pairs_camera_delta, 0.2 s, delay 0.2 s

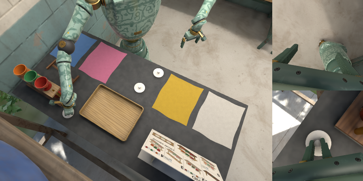R -457 141 1045, -38 49 79, -33 -86 38, 19. L 393 -347 1168, 2 39 92, -93 34 -12, 110. Base. Camera 1035, -2 -39 -92

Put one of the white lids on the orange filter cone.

R: position x=+0 y=-6 z=-13 grip=-3 | L: position x=+0 y=+0 z=+0 | base forward=+0 left=+0 turn_left=+0.0
